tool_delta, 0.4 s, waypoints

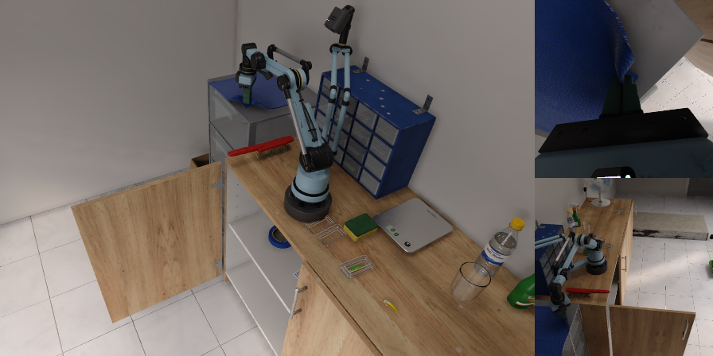R -18 842 1430, 0 100 0, -22 0 -97, 6. Camera 1751, 5 66 75, 100 -8 0

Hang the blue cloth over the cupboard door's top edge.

R485524410500489500494
